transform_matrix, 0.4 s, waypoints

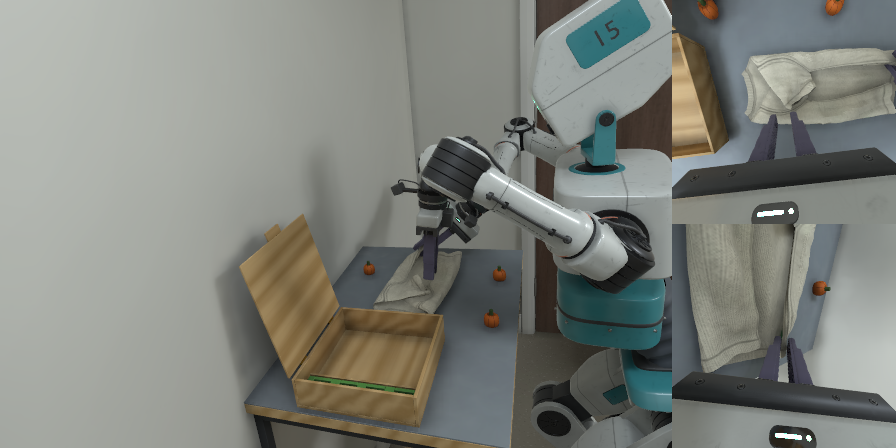R 502 -169 29, 76 5 -65, 65 3 76, 13. L 410 67 82, 11 0 -99, 6 -100 0, 25. Base. Camera 120 1075 609, 43 -83 -34, -90 -41 -14
right matrix: -0.058 0.648 0.760 0.502 0.998 0.033 0.049 -0.169 0.006 0.761 -0.648 0.029; gripper: 0.013
left matrix: 0.993 0.056 0.108 0.410 0.056 -0.998 0.002 0.067 0.108 0.004 -0.994 0.082; gripper: 0.025
base: 0.000 0.000 0.000

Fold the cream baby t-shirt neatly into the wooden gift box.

right matrix: -0.058 0.666 0.744 0.479 0.998 0.034 0.047 -0.170 0.006 0.745 -0.667 0.032
